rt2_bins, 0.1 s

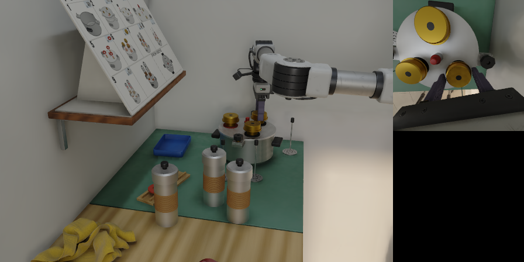R 729 -239 144, 1 -1 -100, 30 -95 1, 61. Base. Camera 466 1092 633, 33 -86 -38, -94 -35 -1

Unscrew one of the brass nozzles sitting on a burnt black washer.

0 128 128 128 128 127 82 113 128 128 128
